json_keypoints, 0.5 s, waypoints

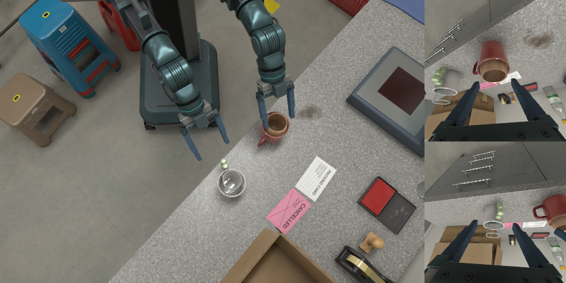R 670 184 138, 55 32 -77, -50 87 0, 80. L 591 380 132, 56 21 -80, -36 93 0, 73. Camera 883 182 947, -27 0 -96, 4 100 -1
{"right": {"points": [604.0, 145.7, 231.0, 694.7, 140.1, 138.0, 645.1, 227.0, 138.3]}, "left": {"points": [524.2, 354.7, 227.7, 574.7, 423.7, 131.7, 607.8, 337.2, 131.5]}}

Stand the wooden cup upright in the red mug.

{"right": {"points": [603.9, 145.7, 230.8, 694.7, 140.1, 137.9, 645.1, 227.0, 138.1]}, "left": {"points": [525.9, 354.2, 226.6, 579.4, 412.0, 129.8, 603.9, 347.9, 129.3]}}
